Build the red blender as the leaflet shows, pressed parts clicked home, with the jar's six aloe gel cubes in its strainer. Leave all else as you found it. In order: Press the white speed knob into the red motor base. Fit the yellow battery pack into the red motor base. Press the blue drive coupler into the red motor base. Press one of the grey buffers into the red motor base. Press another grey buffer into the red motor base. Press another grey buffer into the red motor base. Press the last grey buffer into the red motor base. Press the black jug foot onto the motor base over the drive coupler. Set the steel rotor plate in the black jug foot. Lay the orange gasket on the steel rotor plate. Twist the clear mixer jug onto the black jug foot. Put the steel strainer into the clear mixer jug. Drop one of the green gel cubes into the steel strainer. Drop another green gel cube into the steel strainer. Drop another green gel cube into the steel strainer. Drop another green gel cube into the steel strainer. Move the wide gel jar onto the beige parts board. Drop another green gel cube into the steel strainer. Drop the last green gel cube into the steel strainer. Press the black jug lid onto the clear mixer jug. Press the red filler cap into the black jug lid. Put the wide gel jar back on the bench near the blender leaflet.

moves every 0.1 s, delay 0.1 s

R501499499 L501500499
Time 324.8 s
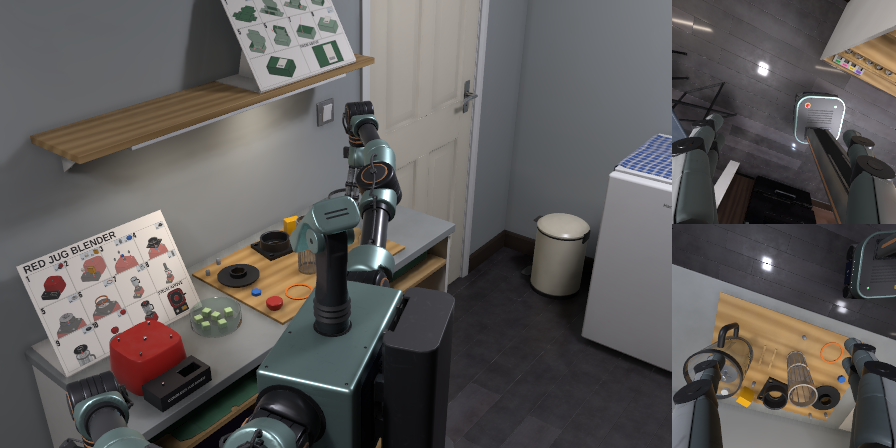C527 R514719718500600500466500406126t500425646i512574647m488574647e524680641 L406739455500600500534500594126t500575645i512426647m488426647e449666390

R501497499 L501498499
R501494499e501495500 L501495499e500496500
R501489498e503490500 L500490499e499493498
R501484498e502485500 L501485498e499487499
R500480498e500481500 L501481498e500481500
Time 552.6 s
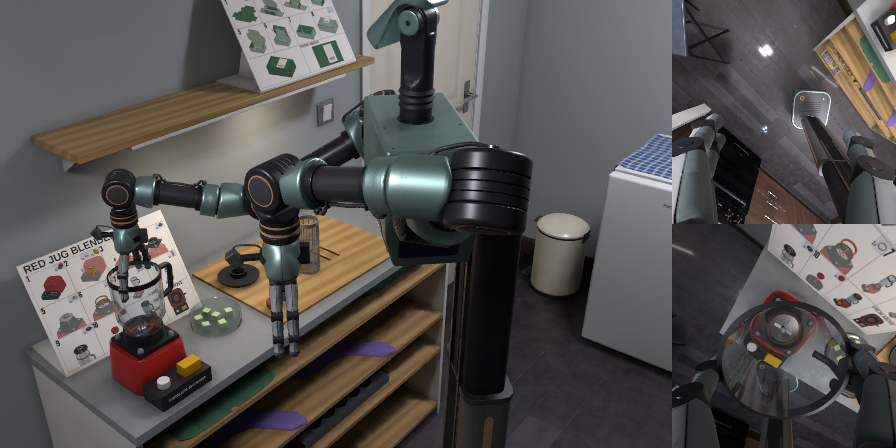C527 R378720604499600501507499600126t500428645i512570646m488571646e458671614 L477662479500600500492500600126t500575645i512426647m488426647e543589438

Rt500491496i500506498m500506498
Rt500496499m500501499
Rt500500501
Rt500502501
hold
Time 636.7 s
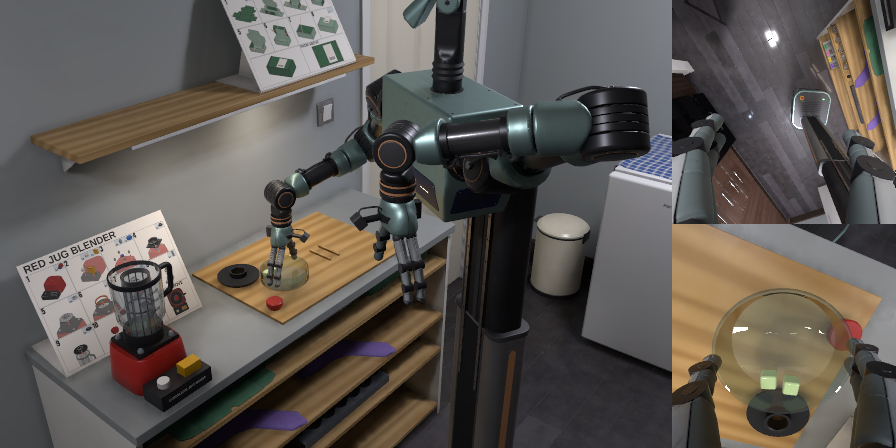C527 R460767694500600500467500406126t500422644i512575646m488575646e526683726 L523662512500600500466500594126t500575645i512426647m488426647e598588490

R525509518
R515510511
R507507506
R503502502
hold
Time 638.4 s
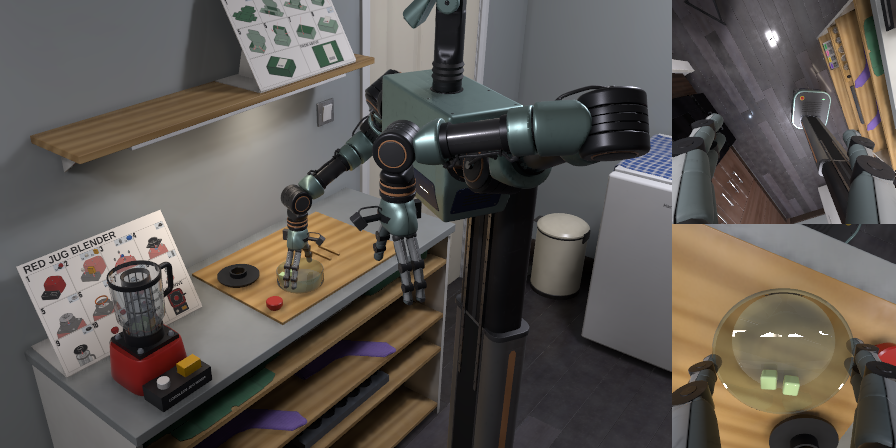C527 R469775701500600500467500406126t500422644i512575646m488576646e531676731 L523662512500600500466500594126t500575645i512426647m488426647e598588490

R501505499
hold
hold
hold
R500499500
hold
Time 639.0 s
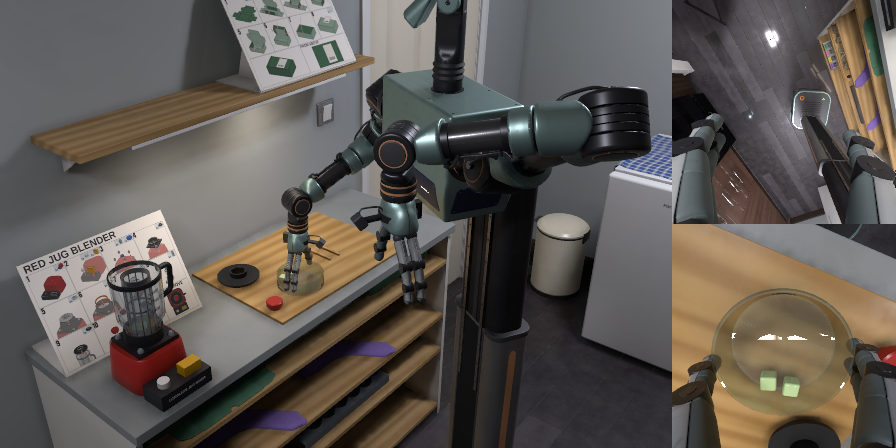C527 R469777701500600500467500406126t500422644i512575646m488575646e532679729 L523662512500600500466500594126t500575645i512426647m488426647e598588490

hold
hold
R501499500
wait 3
Rm500489504
Rt500509504i500493503m500495502
Rt500499500i500501500m500501500
Rt500498499i500501499m500501499
Rt500498499i500502499m500502499
Rt500497498i500503498m500503498
Rt500492494i500509494m500509494
Rt500491494i500509494m500509494
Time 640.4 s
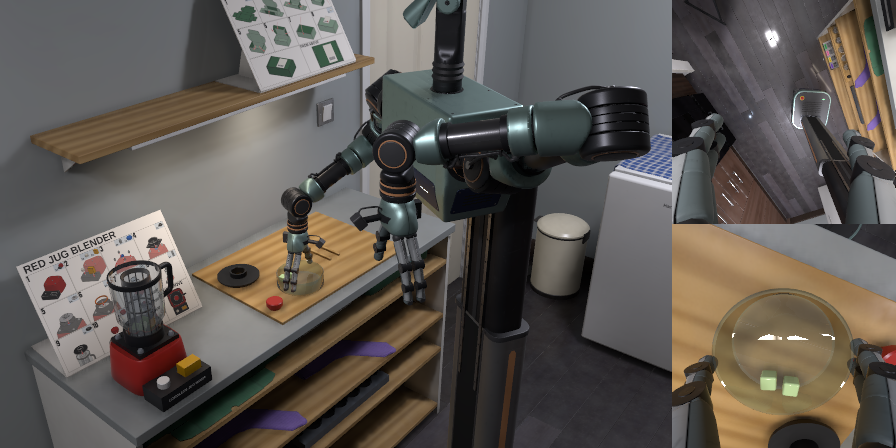C527 R469777701500600500467500406126t500418642i512579644m488579644e532679729 L523662512500600500466500594126t500575645i512426647m488426647e598588490

Rt500495496
Ri500503498m500503498
Rt500501500
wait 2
R500493501
R500482501
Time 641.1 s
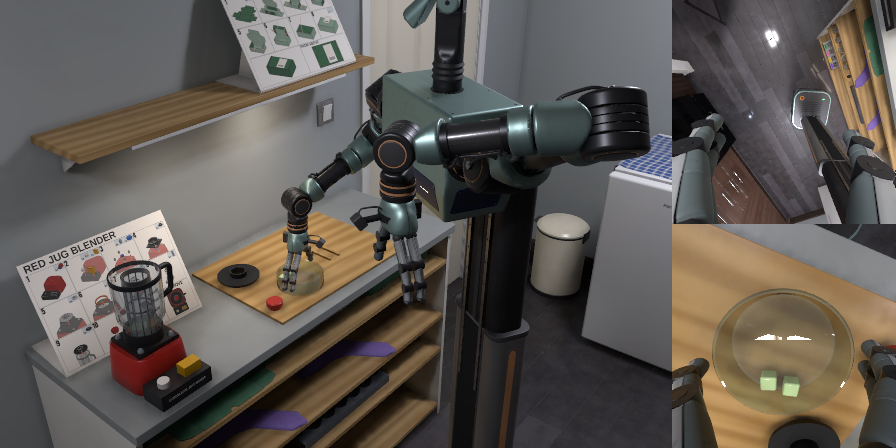C527 R469777701500600500467500406126t500412637i512587639m488587639e531678730 L523662512500600500466500594126t500575645i512426647m488426647e598588490

R501476500
R501476500
R501483500
hold
R501498500
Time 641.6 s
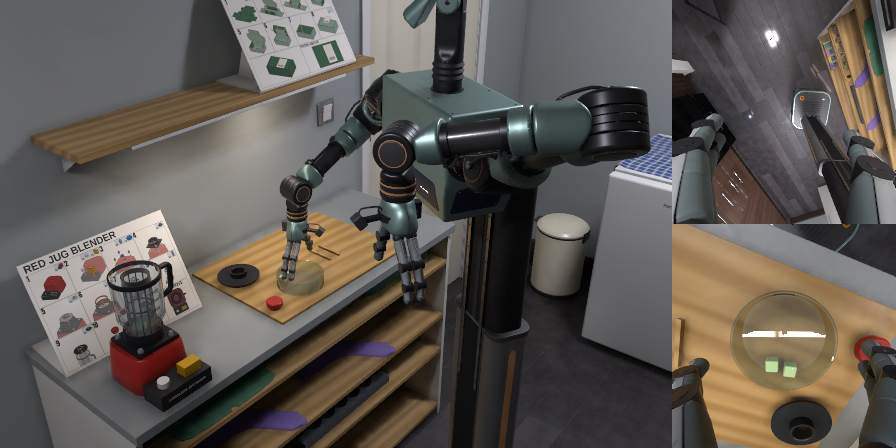C527 R469767701500600500467500406126t500412637i512587639m488587639e525665737 L523662512500600500466500594126t500575645i512426647m488426647e598588490

hold
Rt500497499i500498502m500498502
Rt500505504i500493504m500493504
Rt500511507i500489505m500489505
Rt500506504i500489505m500489505
Rt500511506i500489504m500489504
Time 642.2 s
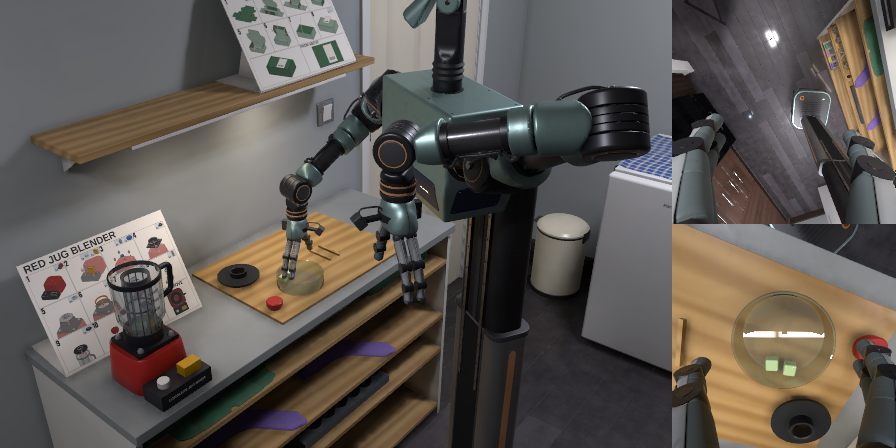C527 R469767701500600500467500406126t500418641i512579643m488579643e525665737 L523662512500600500466500594126t500575645i512426647m488426647e598588490

Ri500489504m500489504
Ri500489504m500489504
Rt500504502i500488503m500488503
Rt500504502i500488503m500488503
Rt500504501i500488502m500488502
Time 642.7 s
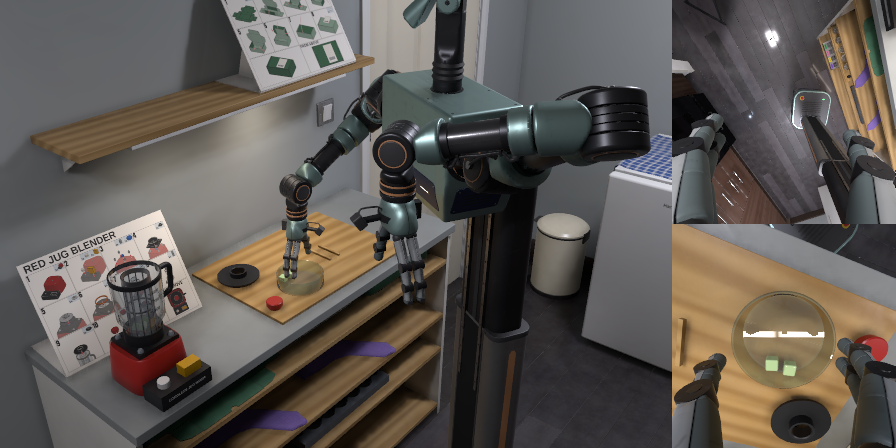C527 R469767701500600500467500406118t500427646i512563648m488563648e525665737 L523662512500600500466500594126t500575645i512426647m488426647e598588490

Rt500504502i500489502m500488502
Rt500504501i500492501m500488501
Rt500504501i500494500m500488501
Ri500496499m500488500
R500500501501502502500t500503500i500496499m500488500
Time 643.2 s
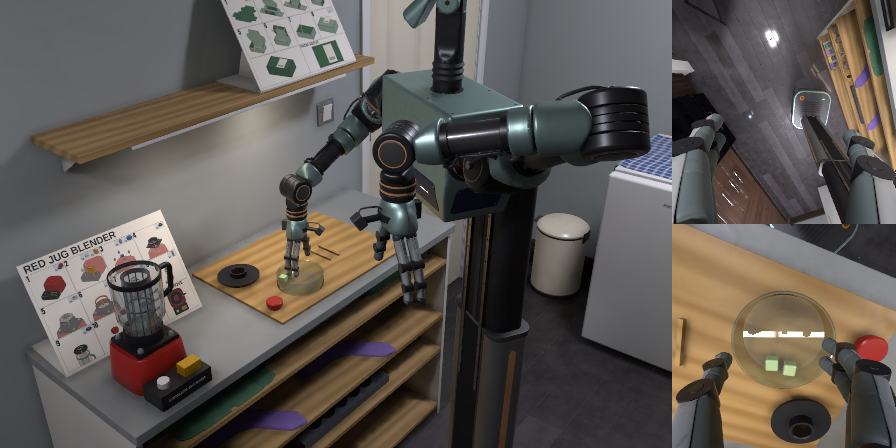C527 R469767701500600500467500406098t500433648i512550650m488547651e525665737 L523662512500600500466500594126t500575645i512426647m488426647e598588490

R498500502503505505500t500504500i500496499m500488499
R496501503504509510500t500504500i500496499m500488499
R495502504505512515500t500505500i500496499m500489498
R495503505506513516500t500506501i500496499m500489498
R494503505505512516500t500507501i500496499m500489498
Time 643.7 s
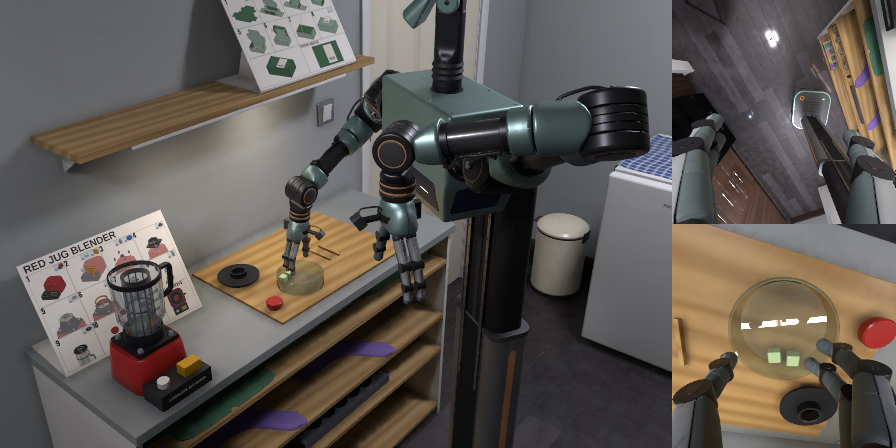C527 R466768703484598507454499411078t500440649i512543649m488527649e530666737 L523662512500600500466500594126t500575645i512426647m488426647e598588490

R495502504504510513500t500507500i500496499m500489497
R497500503503507509500t500506500i500496499m500489497
R498500502501504506500t500506500i500496499m500489497
Rt500506499m500490496
Rt500505499m500490496
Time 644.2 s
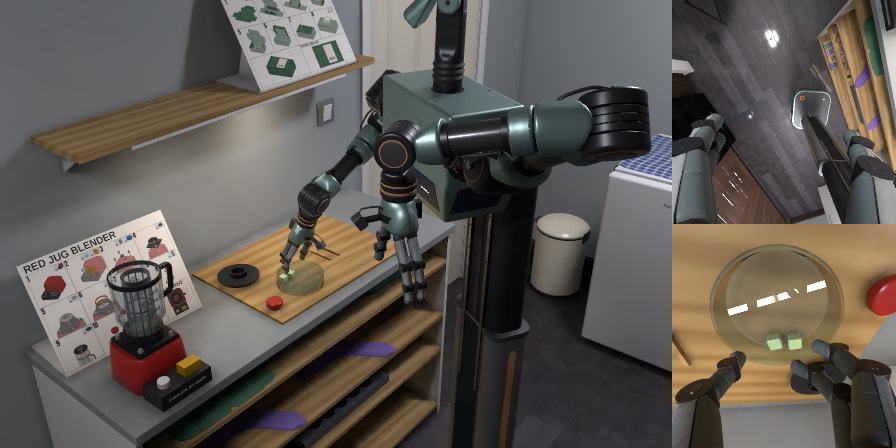C527 R464768704468594515442494419058t500449649i512537647m488511645e536670735 L523662512500600500466500594126t500575645i512426647m488426647e598588490

Rt500505499m500490496
Rt500506499m500490495
Rt500506499m500491495
Rt500506498m500494496
Rt500505498m500496497
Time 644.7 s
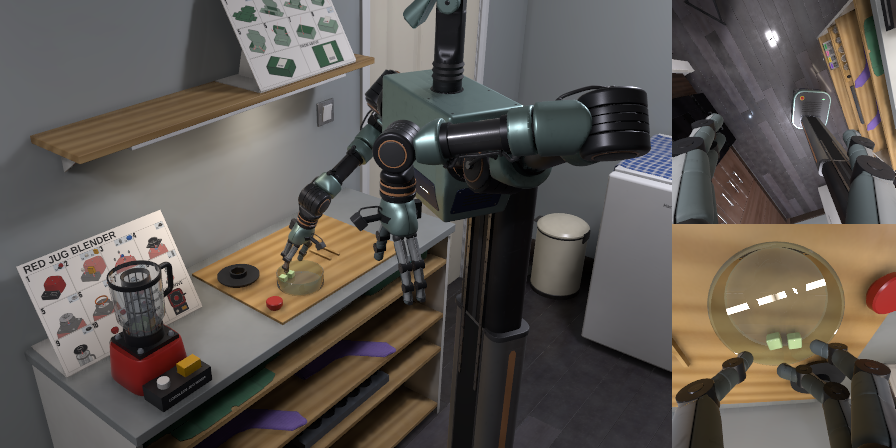C527 R464768704468594515442494418041t500458647i512536647m488497638e536670735 L523662512500600500466500594126t500575645i512426647m488426647e598588490

Rm500498498
hold
Rt500504500
hold
hold
hold
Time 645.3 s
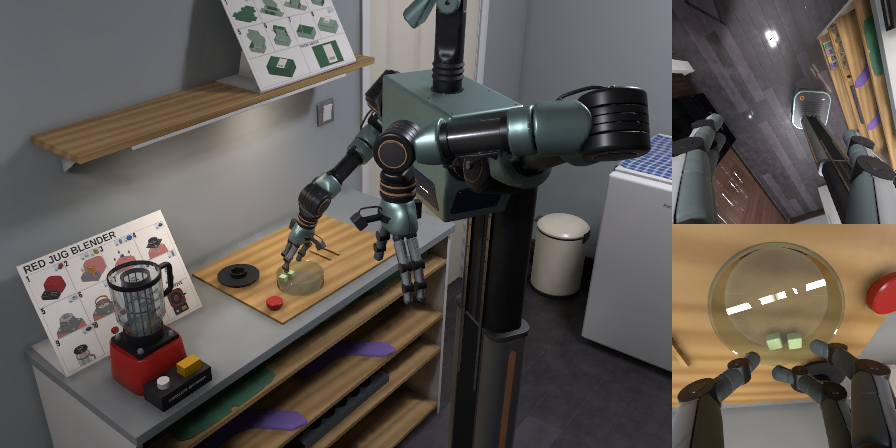C527 R464768704468594515443494418033t500466646i512536647m488494636e536670735 L523662512500600500466500594126t500575645i512426647m488426647e598588490

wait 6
R500507501502500505500
R500515501503500509500
R500518501503501509500
R500517501503500508500
R500515501
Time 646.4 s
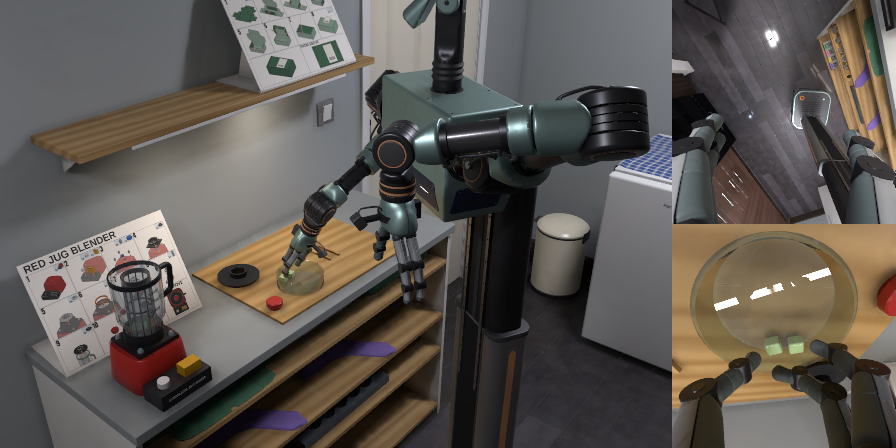C527 R463774705459589519443491419032t500466646i512536647m488494636e546680726 L523662512500600500466500594126t500575645i512426647m488426647e598588490

R500514501
R497509502
R494504503
R492501504
R493500504
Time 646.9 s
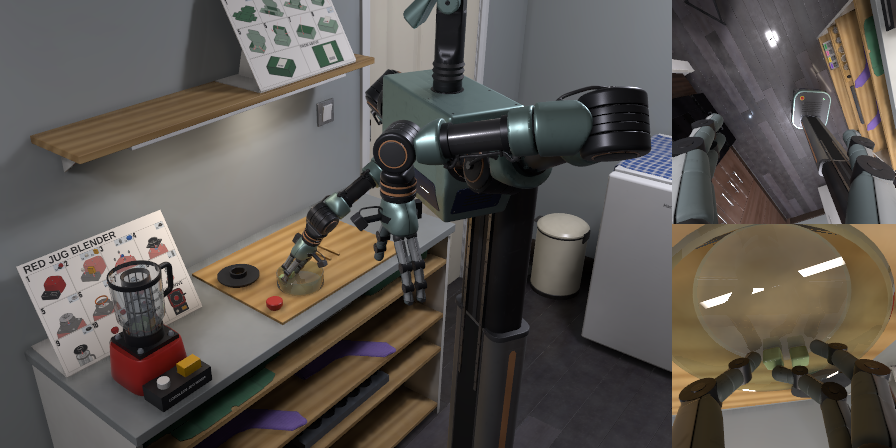C527 R462779706456588519444490418032t500466646i512536647m488494636e547684723 L523662512500600500466500594126t500575645i512426647m488426647e598588490

Rt500500499
hold
R499499501i500500499
R500499501
Rt500504501i500495500
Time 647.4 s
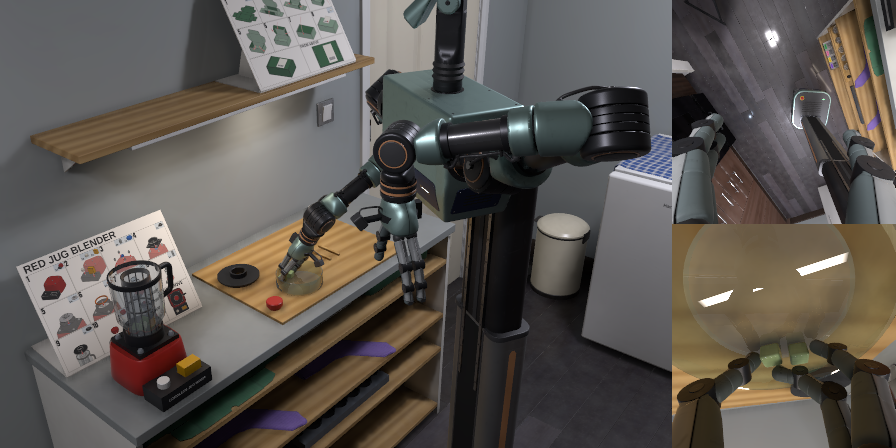C527 R460780707456588519444490418032t500466645i512536647m488494636e545685723 L523662512500600500466500594126t500575645i512426647m488426647e598588490

Rt500502501i500498501
Rt500503501i500496500
Rt500504501i500496500
Ri500495499
Rt500504501i500496500
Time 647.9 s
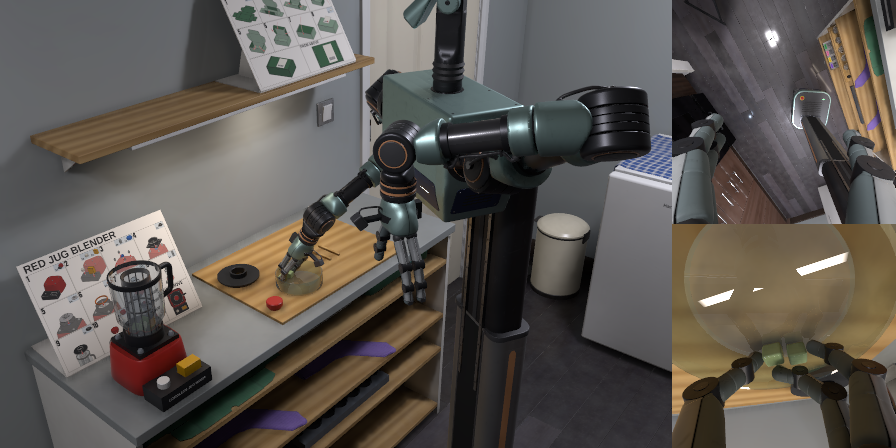C527 R460779707456588519444490418025t500471646i512531647m488494636e545684723 L523662512500600500466500594126t500575645i512426647m488426647e598588490

Rt500504501i500496500
R500500500i500496500
Rt500505500i500496500
Ri500496499
hold
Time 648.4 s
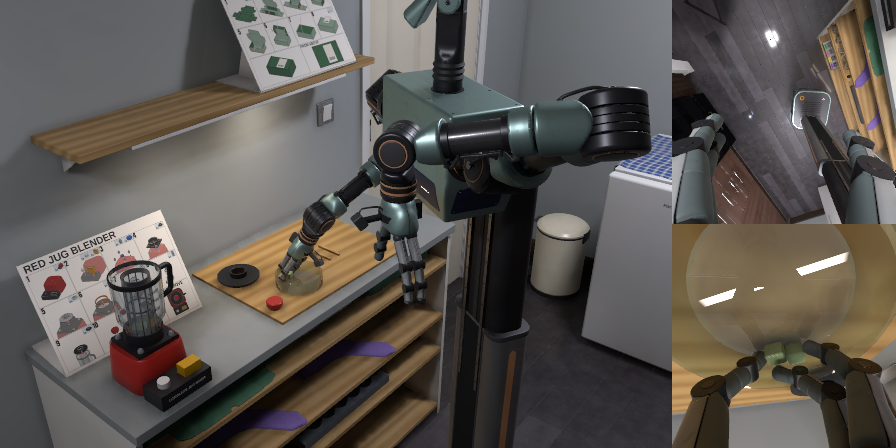C527 R460779707456588520444490418020t500474648i512529647m488494636e545684723 L523662512500600500466500594126t500575645i512426647m488426647e598588490

Ri500495499
Rt500503499
R501500500
R506500497
R512499494t500503500
R517499492
R519499491i499495499
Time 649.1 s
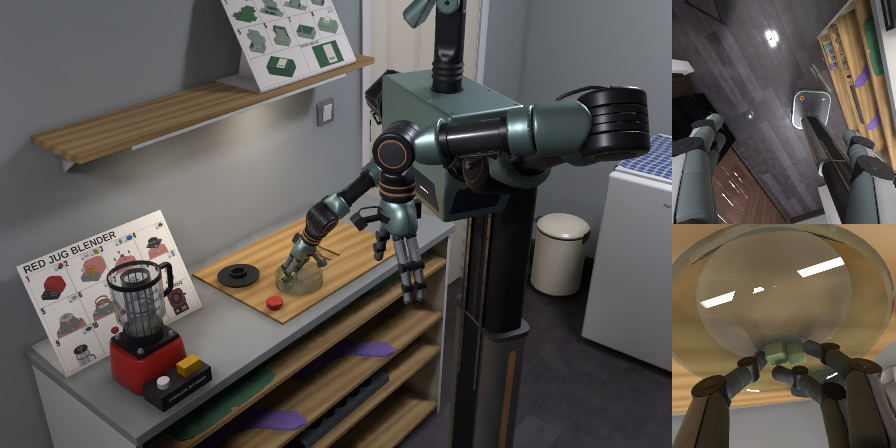C527 R463779705456588519444490418020t500474647i512528647m488494636e547684723 L523662512500600500466500594126t500575645i512426647m488426647e598588490

R517500492i499495499
R513500494i499495499
R507501496i499495499
Ri499495499
Ri499496499
